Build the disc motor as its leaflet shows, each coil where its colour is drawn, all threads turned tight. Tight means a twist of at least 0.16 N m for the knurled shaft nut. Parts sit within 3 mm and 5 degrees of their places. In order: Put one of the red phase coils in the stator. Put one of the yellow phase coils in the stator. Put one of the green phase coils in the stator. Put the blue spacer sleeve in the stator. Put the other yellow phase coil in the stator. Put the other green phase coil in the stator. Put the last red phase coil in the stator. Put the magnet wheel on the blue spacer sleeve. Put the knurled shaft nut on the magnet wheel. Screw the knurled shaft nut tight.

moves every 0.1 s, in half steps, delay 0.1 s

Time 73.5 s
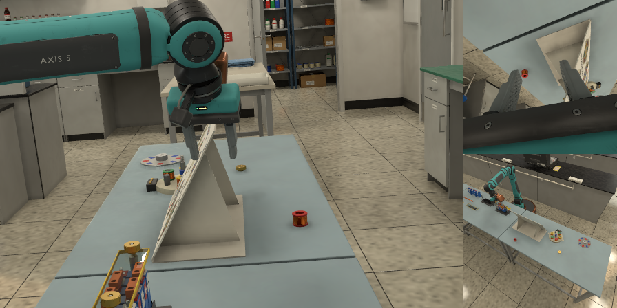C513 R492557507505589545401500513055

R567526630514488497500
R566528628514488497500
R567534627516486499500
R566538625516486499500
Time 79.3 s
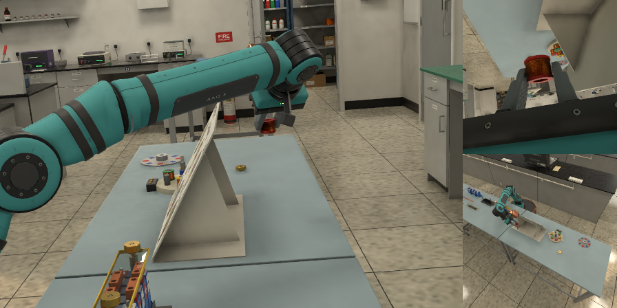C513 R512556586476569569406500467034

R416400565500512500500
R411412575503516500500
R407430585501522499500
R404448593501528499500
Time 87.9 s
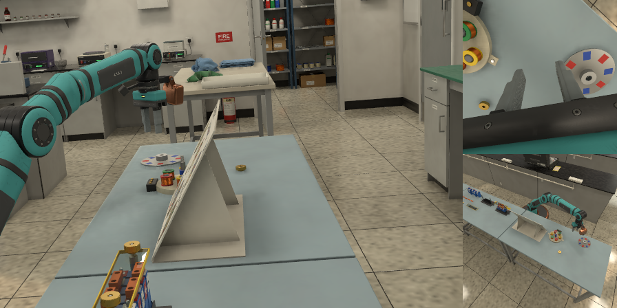C513 R432585724500600500427500569044

B507557500
B506552500
B506546501
B505538501
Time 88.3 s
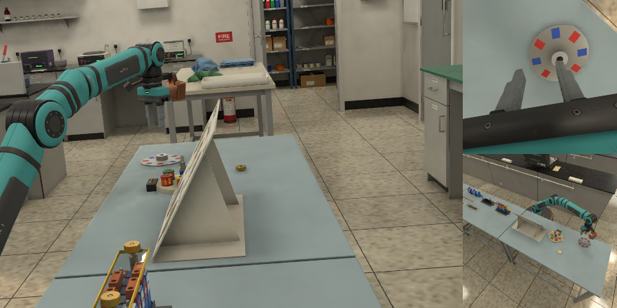C513 R432585746500600500427500569044

B504530500
B503522500
B502513500
hold
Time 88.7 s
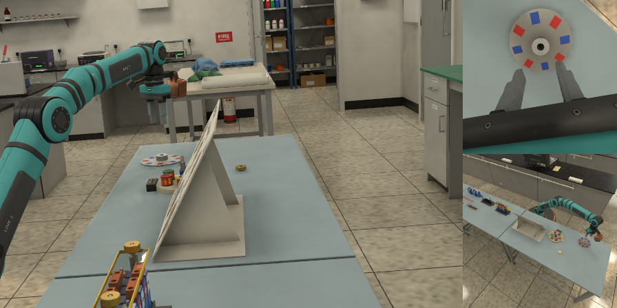C513 R432585756500600500427500569044

hold
hold
hold
R499514499500500500516
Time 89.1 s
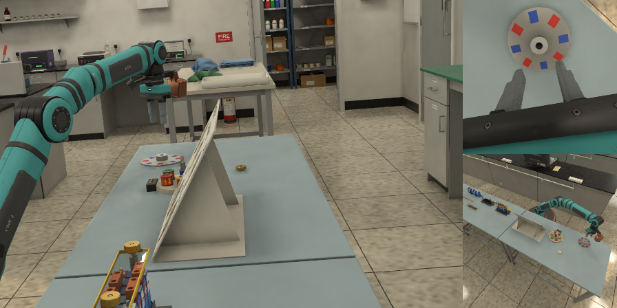C513 R432585756500600500427500569044

R499532496
R497558494
R496580493
R496590493
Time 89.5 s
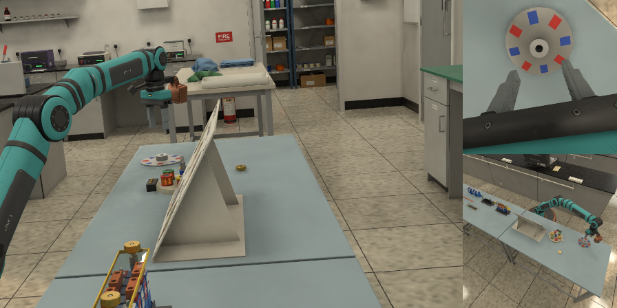C513 R432593755500600500427500569060

R497590494
R497574494
R499556496
R499532496
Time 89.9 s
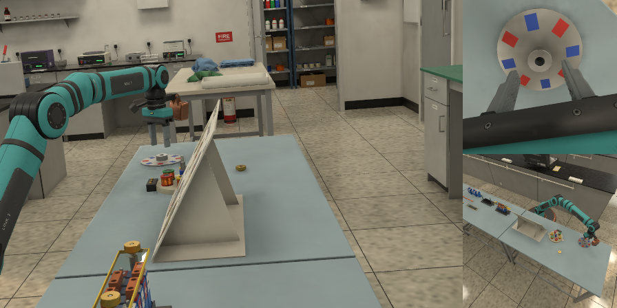C513 R431607755500600500427500569060

hold
hold
R499496499
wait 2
R499506499
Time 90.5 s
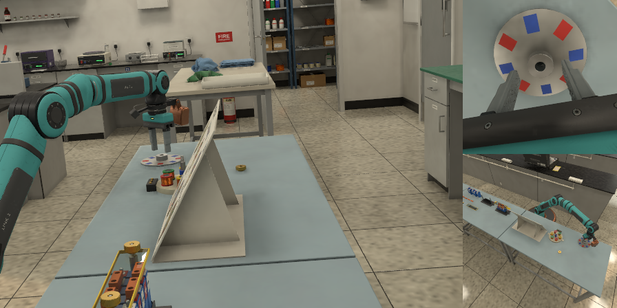C513 R432609755500600500427500569060

R496516499
R496526499
R499532499
R499530499
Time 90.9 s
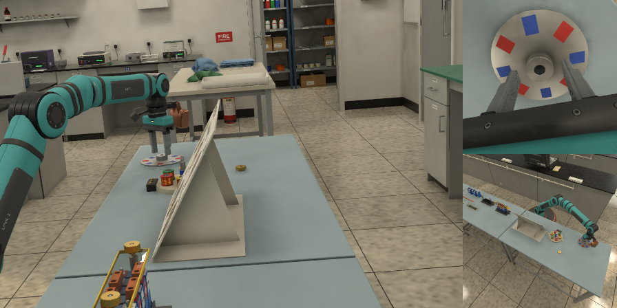C513 R431613755500600500427500569060

R500522497
R499512499
hold
hold
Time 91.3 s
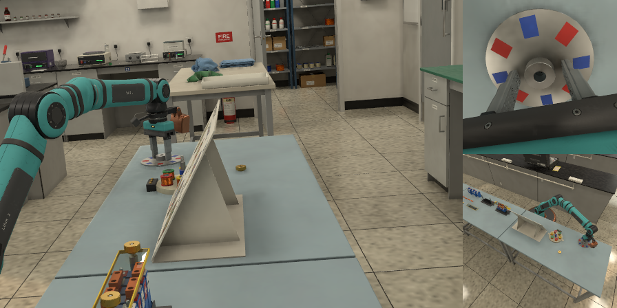C513 R431616755500600500427500569060

R497498497500500500460
R497496497500500500460
R497496497500500500460
R499496499500500500462
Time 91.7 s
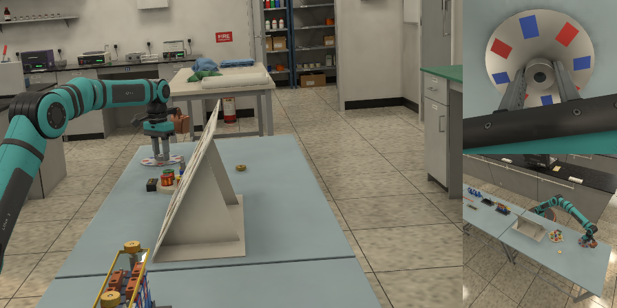C513 R431616755500600500427500569039

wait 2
R500478494
R502458487
R509434463
R518418435
R527414407
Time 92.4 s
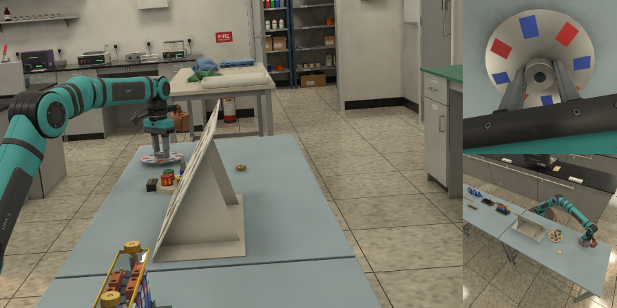C513 R432611752500600499427500569039

R533420390
R537428380
R539438376
R539444373
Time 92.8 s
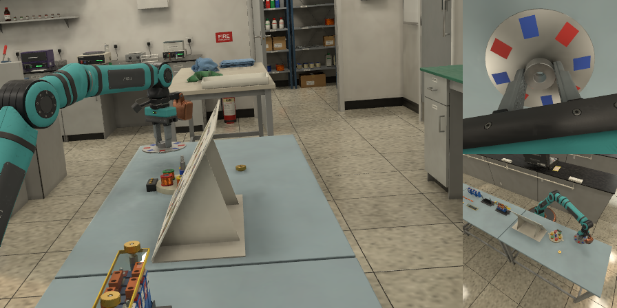C513 R438600735500600500427500569039

R539448370
R540454369
R540458366
R540462366
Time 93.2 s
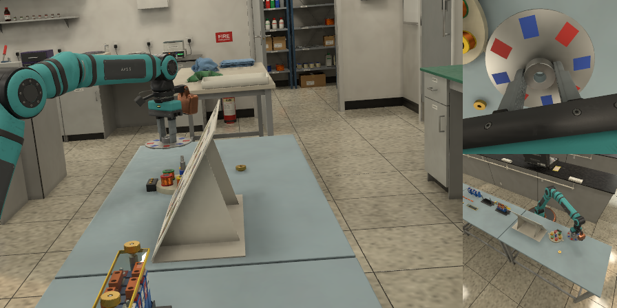C513 R444593714500600500427500569039

R540466366
R540470366
R541478368
R539488376
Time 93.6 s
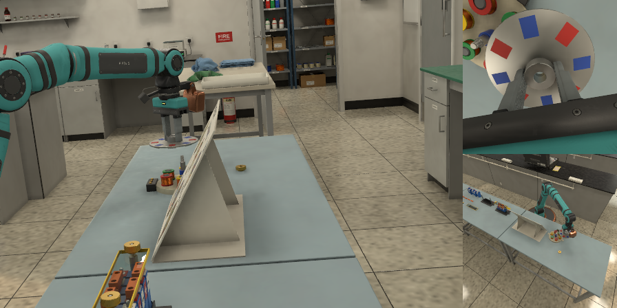C513 R451588692500600500427500569039

R533498390
R524510421
R513518451
R505514476
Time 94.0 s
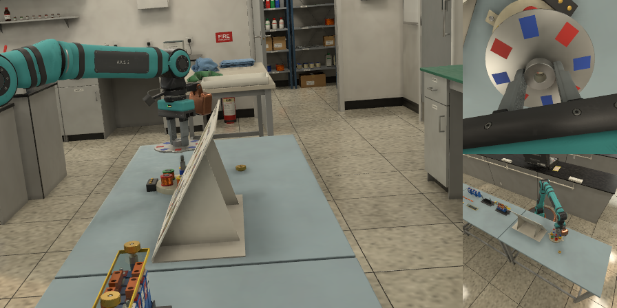C513 R456589675500600500427500569039

R502506490
hold
hold
hold
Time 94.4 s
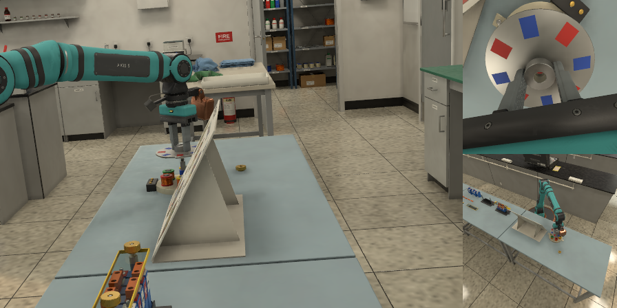C513 R457591674500600499427500569039

R497502497
R497510497
R497516497
R499518499
R499522499
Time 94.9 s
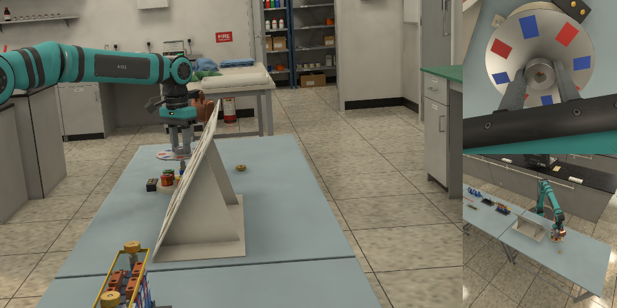C513 R457594674500600499427500569039

R499528499
R499532499
R499532499
R499528499
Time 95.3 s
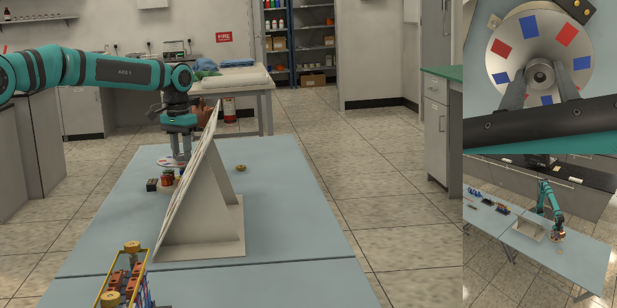C513 R457600674500600499427500569039

R497520497
R499510496
hold
hold
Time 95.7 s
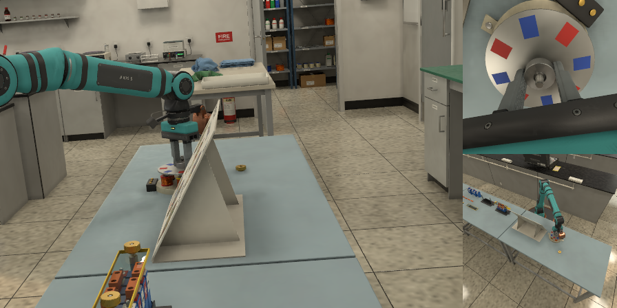C513 R457604674500600499427500569039

hold
R499500499500500500510
hold
hold
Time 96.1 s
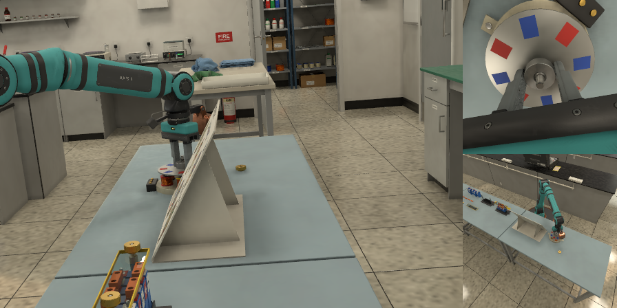C513 R457604674500600500427500569049

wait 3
R499480499
R499462499
R503446503501494499500
R510442507501484499500
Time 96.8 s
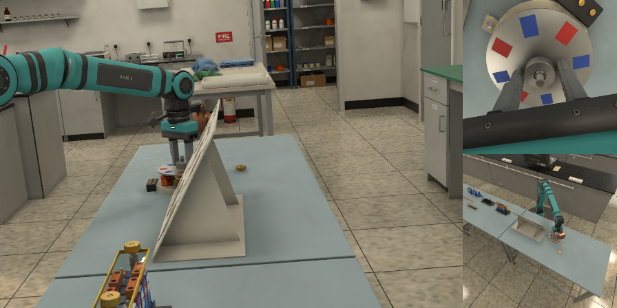C513 R457601674500600500427500569049

R529456522500472500500
R550472537500462500503
R567490552500456500500
R577502559500454500500
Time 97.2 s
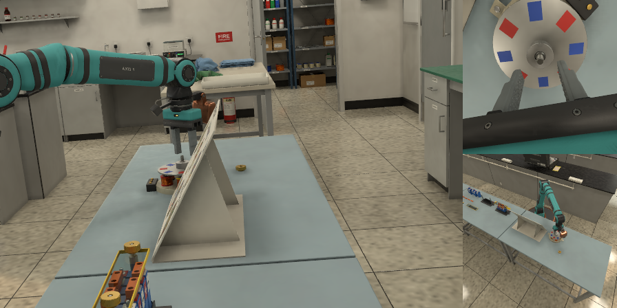C513 R463594678500600500417500556052

R580508562500454500500
R584514563500454500500
R584518563500452500500
R584522563500452500500
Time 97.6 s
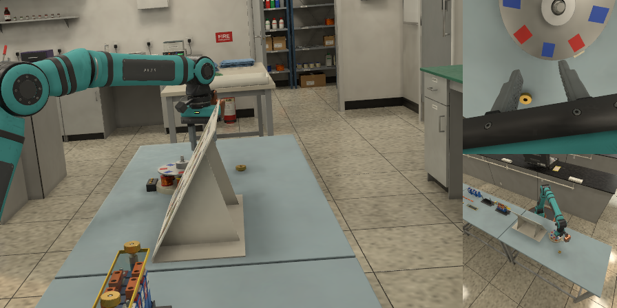C513 R476596688500600500405500532052

R583526565501452499500
R580530562501454499500
R574534559501454499500
R567538552500454500500
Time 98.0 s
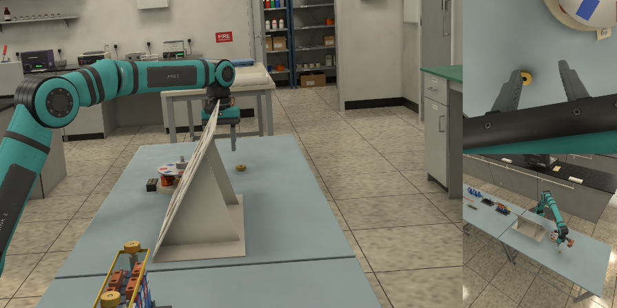C513 R490601699500600500400500506052

R549538539500460500500
R532536525500468500500
R515522510501480499500
R506510503
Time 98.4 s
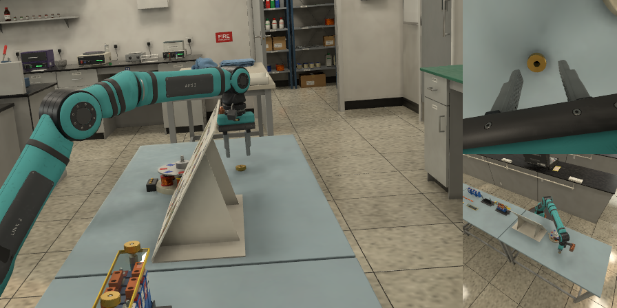C513 R498608706500600500401500484052

hold
hold
hold
hold
R497508497
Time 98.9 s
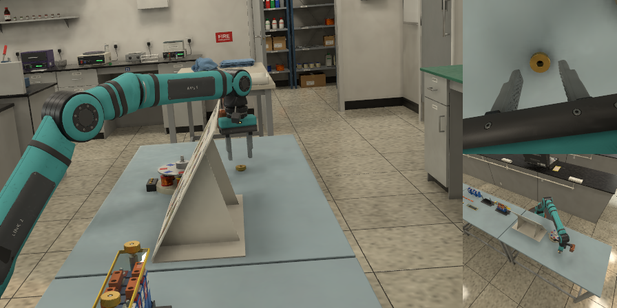C513 R499609706500600500402500481052

R497520497
R499534499
R499540499
R499538499
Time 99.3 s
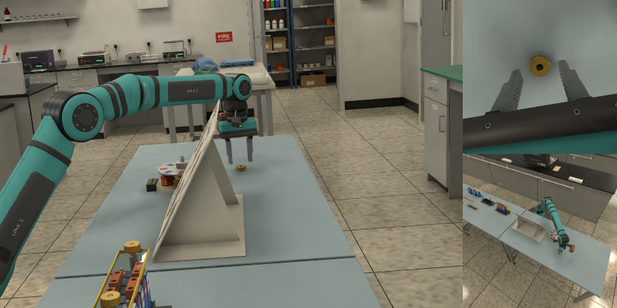C513 R499614706500600500402500481052

R497528497
R497514497
hold
R499500499
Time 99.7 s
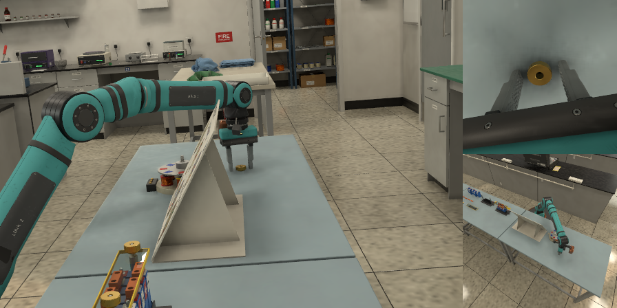C513 R498618706500600500402500481052

R499498499500500500460
R499496499500500500460
R499496499500500500461
hold
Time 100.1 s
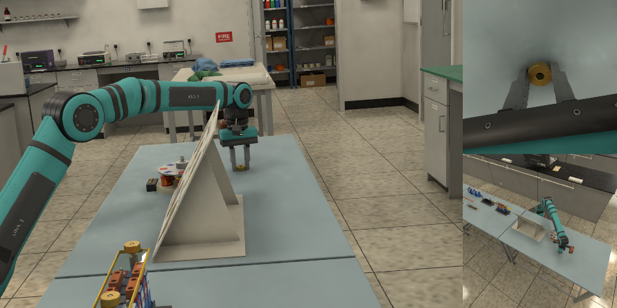C513 R499618706500600500402500481031

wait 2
R496478496500494500500
R490460490500486500500
R473440478500472500500
R455430465500462500500
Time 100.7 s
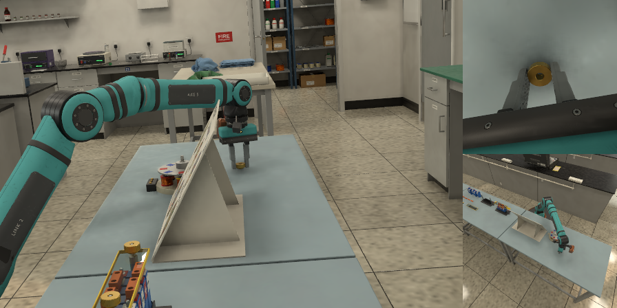C513 R497614705500600500403500474030

R438428451500456500500
R427430442500454500500
R420436435500452500500
R416442434500452500500
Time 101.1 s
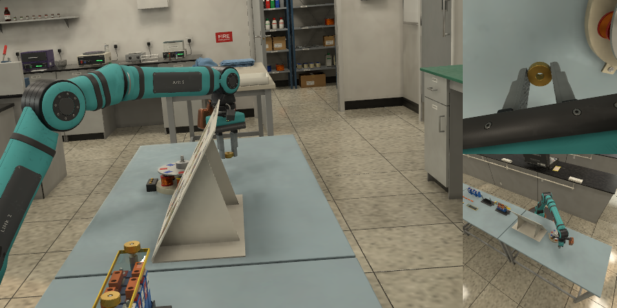C513 R487603697501600500413501450030

R413446431499452501500
R412450429499454501500
R411454428499454501500
R412458429500454500500
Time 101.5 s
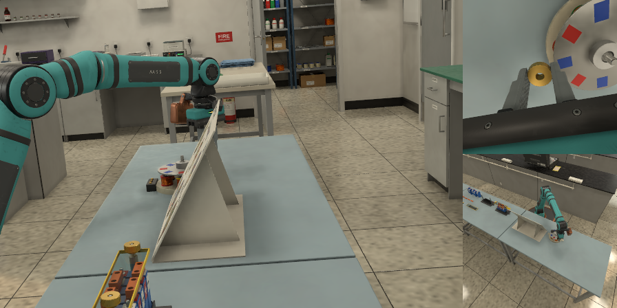C513 R472595686501600500430500429030

R415468432500452500500
R420478438500454500500
R440494452499460501500
R459508467499468501500
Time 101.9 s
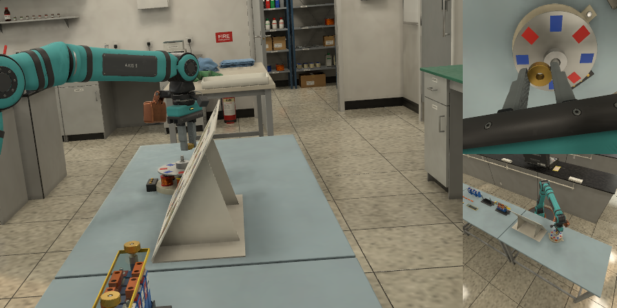C513 R460591675501600500451501413030

R478512483
hold
hold
hold
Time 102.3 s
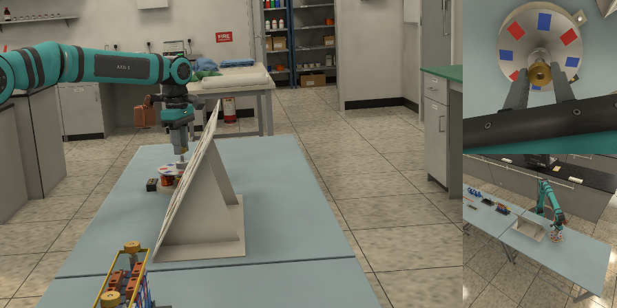C513 R457593674500600499458500409030

hold
R500502497
R500510497
R500516497
R499518499
R499516499
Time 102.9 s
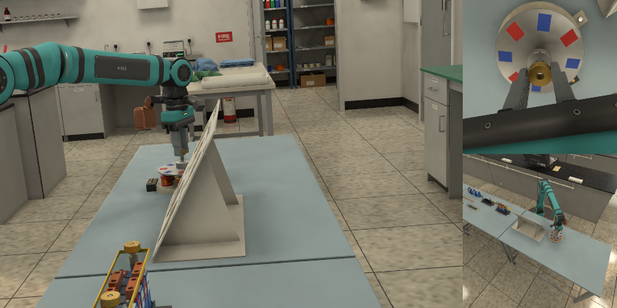C513 R457595673500600499458500409030

R499514499501498501500
R499510499
hold
R497500497500500500500
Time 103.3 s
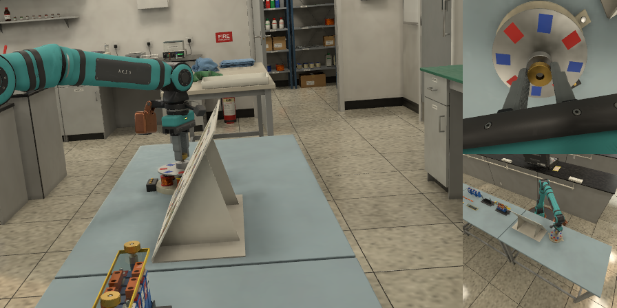C513 R457598674500600500458500409031

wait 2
R497500497500534500500
R499500499500570500500
R499500499500604500500
R499500499500622500500
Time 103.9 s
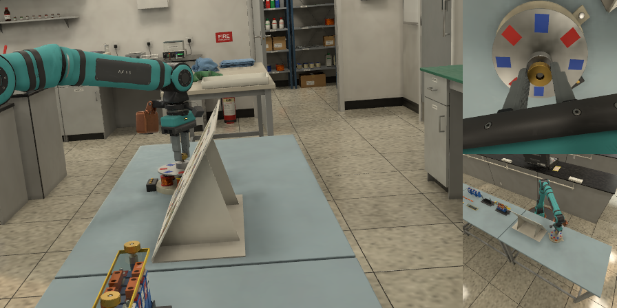C513 R457598674500600500440500420030

R499500499500630500500
R500500497500634500500
R500500497500636500500
R500500497500636500500
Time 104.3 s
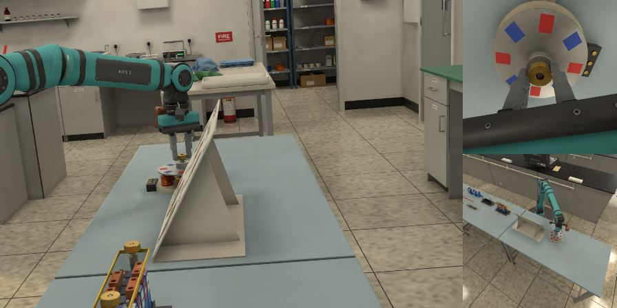C513 R457598674500600500402500480030

R499500499500636500500
R499500499500636500500
R499500499500636500500
R500500497500636500500
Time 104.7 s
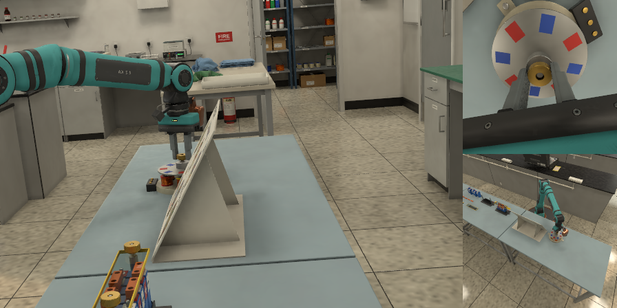C513 R457598674500600500416500554030

R500500497500636500500
R500500497500636500500
R500500497500636500500
R500500497500636500500
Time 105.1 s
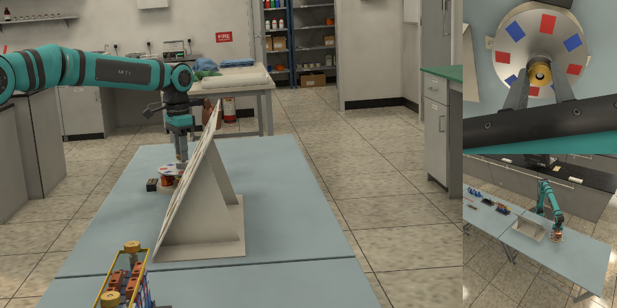C513 R457598674500600500477500597030

R500500497500636500500
R500500497500632500500
R499500496500618500500
R499500496500598500500
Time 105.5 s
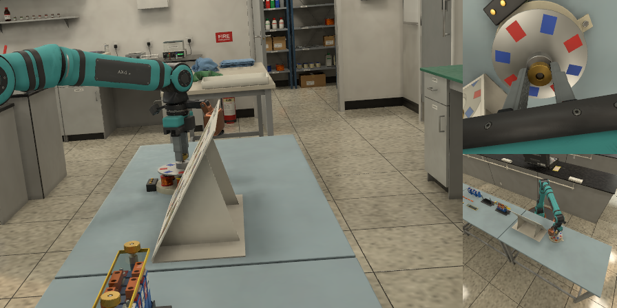C513 R457598674500600500550500586030

R499500496500564500500
hold
hold
hold
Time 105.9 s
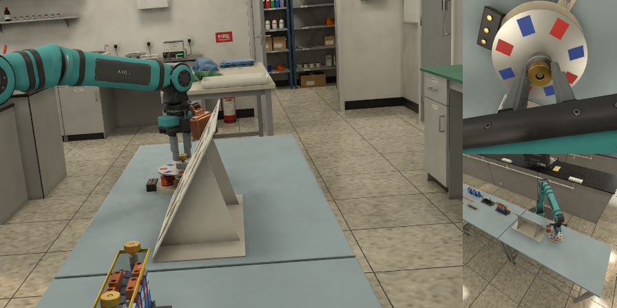C513 R457598674500600500577500564030

hold
R499500496500502500510
R499500496500500500509
hold
